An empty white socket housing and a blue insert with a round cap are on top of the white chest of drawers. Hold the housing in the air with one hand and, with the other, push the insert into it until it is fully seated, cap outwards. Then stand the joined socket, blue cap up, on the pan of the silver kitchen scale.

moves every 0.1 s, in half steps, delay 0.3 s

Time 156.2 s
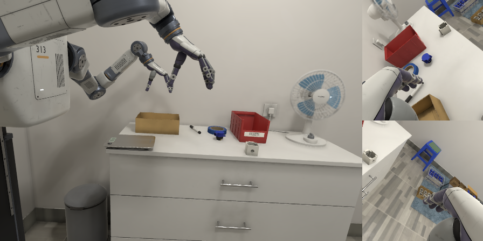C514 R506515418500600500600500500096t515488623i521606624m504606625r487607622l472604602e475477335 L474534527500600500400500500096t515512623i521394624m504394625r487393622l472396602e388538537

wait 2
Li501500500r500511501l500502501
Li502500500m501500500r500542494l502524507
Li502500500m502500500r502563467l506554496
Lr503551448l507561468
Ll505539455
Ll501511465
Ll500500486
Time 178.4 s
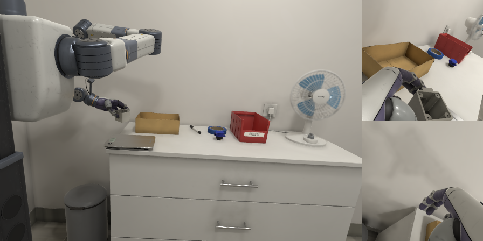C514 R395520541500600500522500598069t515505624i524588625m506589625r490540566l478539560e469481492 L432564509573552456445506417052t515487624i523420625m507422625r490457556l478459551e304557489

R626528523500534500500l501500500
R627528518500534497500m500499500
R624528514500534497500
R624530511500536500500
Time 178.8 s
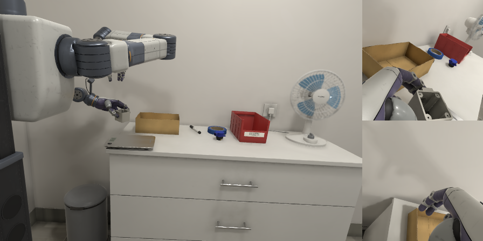C514 R421526546499600500543500590066t515507624i524587625m507588625r490540566l478539559e484485484 L432564509573552456445506417052t515487624i523420625m507422625r490457556l478459551e304557489

R627530511500538500500
R628532509500540500500
R627530507501540498500 Lt500482498m499507499
R623530503501540498500
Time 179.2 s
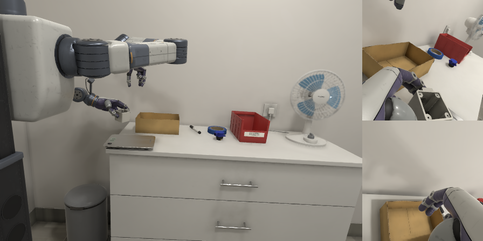C514 R447532548499600500564501577066t515506624i524587625m506587625r490540566l479539559e495490476 L432564509573552456445506417052t515487624i523420625m507422625r490457556l478459551e304557489

R625532500498542499500
R626534498498542499500
R627534497501542498500
R624536494501542498500
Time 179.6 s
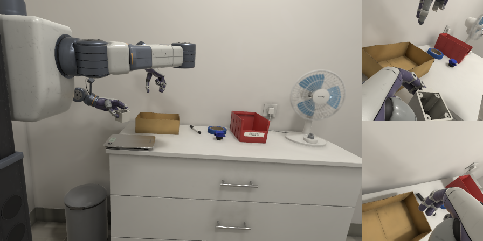C514 R473538549500600500584501555066t515506624i524587625m506587625r490540566l479539559e502494468 L432564509573552456445506417052t514487624i523420625m506422626r490457556l478459551e304557489

R625538490500544500500
R624538487500544500500
R624540484501544498500 Lt502482498
R620540482501542498500
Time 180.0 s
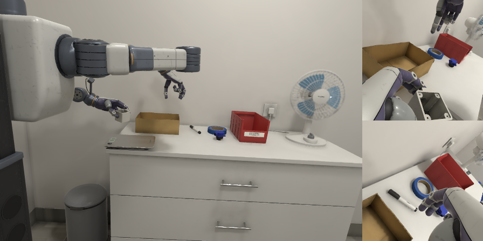C514 R498546548499600500596501527066t515506624i524587625m506587625r490540566l479539559e506497463 L432564509573552456445506417052t514487624i523420625m506422626r490457556l478459551e304557489

R619542476501542498500
R617544472500542500500
R616548467500542500500
R610550465500540497500
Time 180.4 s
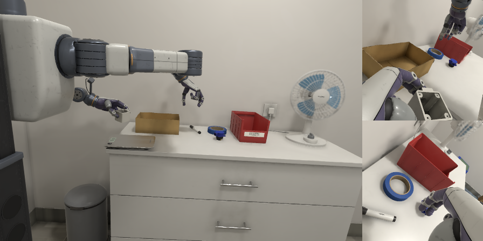C514 R524554544500600500600500497066t515506624i524587625m506587625r490540566l479539559e507501461 L432564509573552456445506417052t514487624i523420625m506422626r490457556l478459551e304557489

R602550462500536497500
R584546464501528498500
R565538467501522498500
R547528472501516498500
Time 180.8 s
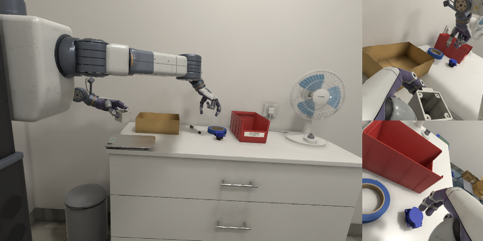C514 R547564537500600500595500469066t515506624i524587625m506587625r490540566l479539559e506505463 L432564509573552456445506417052t514487624i523420625m506422626r490457556l478459551e304557489

R532522479500510500500
R523516484500508500500
R510508492
Lt503482497
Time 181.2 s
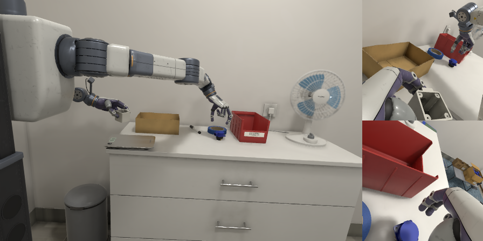C514 R558571530500600500590500457066t515506624i524587625m506587625r490540566l479539559e505509464 L432564509573552456445506417052t514487624i523420625m506422626r490457556l478459551e304557489

R500500500
hold
hold
R497508500 Lt501483498
